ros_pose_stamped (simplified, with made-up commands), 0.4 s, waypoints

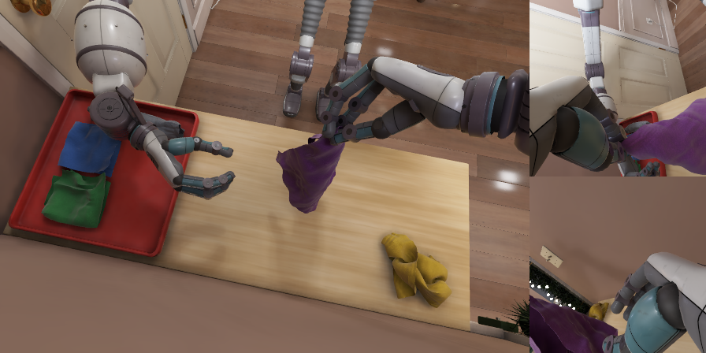R 787 -272 176, -22 96 -19, 97 23 -1, 33, tips 21 31 153, 30 85 155, 6 85 154. L 768 -80 362, 31 -56 -77, 87 49 -1, 0, tips 20 -51 154, 31 -63 155, 7 -61 153. Base. Camera 980 -177 765, -29 -1 -96, -14 99 3
right_pose: {position: {x: 0.7869, y: -0.2719, z: 0.1763}, orientation: {x: -0.482, y: -0.602, z: -0.393, w: 0.500}}
right_gripper: {position: 0.0332}
right_thumb: {thumb_x: 0.0214, thumb_y: 0.0314, thumb_z: 0.1534}
right_index: {index_x: 0.0296, index_y: 0.0851, index_z: 0.1545}
right_middle: {middle_x: 0.0056, middle_y: 0.0849, middle_z: 0.1544}
left_pose: {position: {x: 0.7676, y: -0.0804, z: 0.3623}, orientation: {x: 0.473, y: 0.813, z: -0.174, w: 0.290}}
left_gripper: {position: 0.0000}
left_thumb: {thumb_x: 0.0200, thumb_y: -0.0514, thumb_z: 0.1536}
left_index: {index_x: 0.0311, index_y: -0.0632, index_z: 0.1552}
left_middle: {middle_x: 0.0067, middle_y: -0.0613, middle_z: 0.1534}
base: {forward: 0.0000, left: 0.0000, turn_left: 0.000}

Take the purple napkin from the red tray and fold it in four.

right_pose: {position: {x: 0.7551, y: -0.2420, z: 0.1966}, orientation: {x: -0.521, y: -0.569, z: -0.429, w: 0.470}}
right_gripper: {position: 0.0241}
right_thumb: {thumb_x: 0.0220, thumb_y: 0.0396, thumb_z: 0.1519}
right_index: {index_x: 0.0296, index_y: 0.0786, index_z: 0.1540}
right_middle: {middle_x: 0.0061, middle_y: 0.0807, middle_z: 0.1544}
left_pose: {position: {x: 0.7666, y: -0.0804, z: 0.3631}, orientation: {x: 0.474, y: 0.813, z: -0.174, w: 0.291}}
left_thumb: {thumb_x: 0.0256, thumb_y: -0.0885, thumb_z: 0.1361}
left_index: {index_x: 0.0277, index_y: -0.0369, index_z: 0.1425}
left_middle: {middle_x: 0.0064, middle_y: -0.0515, middle_z: 0.1482}
